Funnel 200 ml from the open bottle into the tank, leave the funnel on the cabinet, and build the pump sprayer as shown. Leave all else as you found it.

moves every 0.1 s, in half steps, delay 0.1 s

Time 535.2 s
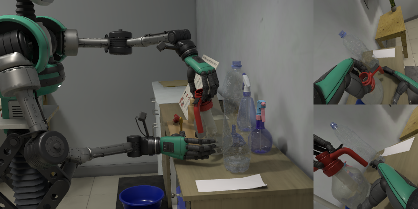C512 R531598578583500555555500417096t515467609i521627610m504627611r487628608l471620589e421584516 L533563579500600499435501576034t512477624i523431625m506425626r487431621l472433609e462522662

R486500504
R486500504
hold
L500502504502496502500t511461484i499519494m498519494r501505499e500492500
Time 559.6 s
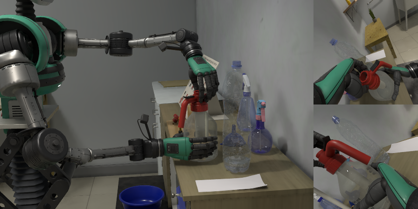C512 R532598579572500569569499428096t516485621i521609622m504608624r488607621l473605601e422580508 L532564579501600499458501591031t503473622i524428626m504426626r488434622l472432610e463523658

Rt499504501i500496502m500497501r500497501l500499500 L494502502504484502500t510469489
Rt500499500i500499500m500501500r500501500l499500500 Lt513469489
Rt500499499i500500499m500501499r500501500l499501499 Lt515469489i496524492
Rt500499499i499501499m500502499r500502499l499503499 Lt516468488
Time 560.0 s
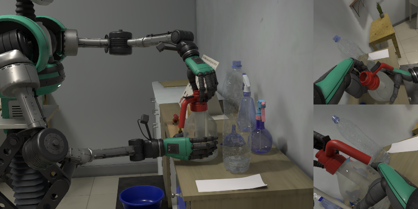C512 R532598579572500570570499428096t515482621i522610621m505609625r488608621l473605601e422580508 L532564579500600499449501586030t502473622i524429626m505426626r488434622l472432610e462522661

Rt500499499i499502498m500503498r500502499l500503498
Rt499497498i500505497m500506496r500506497l500506496 Lt517467487
Rt498497498m500506496r500508495
Rt498497498i500503499l499506495 Lt517466487i497525491m500516494
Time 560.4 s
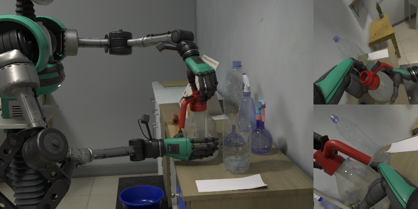C512 R532598578572500570570500428096t516479618i521613619m504613621r488612619l473609599e423580507 L532564579500600499450501586031t504474623i523429625m505427626r488434622l472432610e462522661

L498504500t517465486
R502500500t499499499 L498504500502498502500t518465486
R502500500500506500500i500501500 L498504500502486502500
R502500500500512500500 L500504498502472502500t518464486e498484510
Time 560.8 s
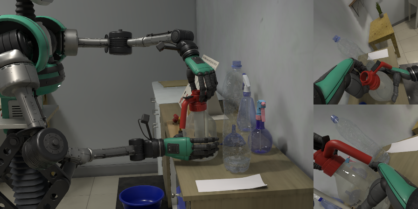C512 R532598578572500570570500428096t516476616i521615618m504616620r488617615l472611598e422580507 L531564580500600499449500586032t507475623i521429625m504428625r488434622l472432610e462522661

R500500502500514500500t499501500 L500504498500462500500
R500500502500514498500 L498506498500458500500t519464485
R500500502500514498500t499502501 L498506498500456502500
R502500502500514500500 L498508498500456502500
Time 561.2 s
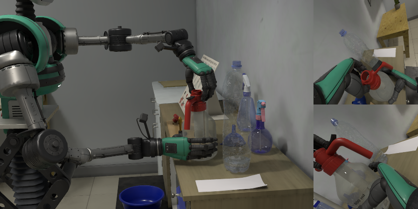C512 R532598578577500563563499423096t515477616i521616618m504616620r488617615l472611598e421582510 L531564580500600500428500570030t509474623i521429625m505429625r488434622l472432610e462518663

R502500502500516500500t500502501 L498508498500454502500
R502500500500514500500t502501500 L500508498500454502500t514465485i500527491m500512496
R502500500500510500500t503500500 L500510498502454502500
L500510496502456502500e505488478
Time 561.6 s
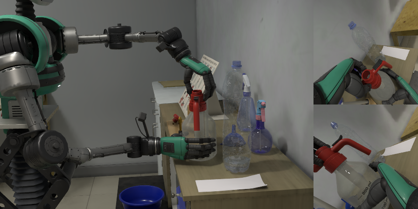C512 R531598578583500556556499417096t515478617i521616618m504616620r488617615l472611598e421583514 L532563580500600499410500544029t514474623i522428625m504431625r488434622l472432610e462516662

L498510496502456502500e505488476
L498510498500456502500e505492476
L500510498500458500500e505496474
Rt499499500i500497502m500498502r500497502l500496503 L500510498502466500500t514466486i496528490e503496476
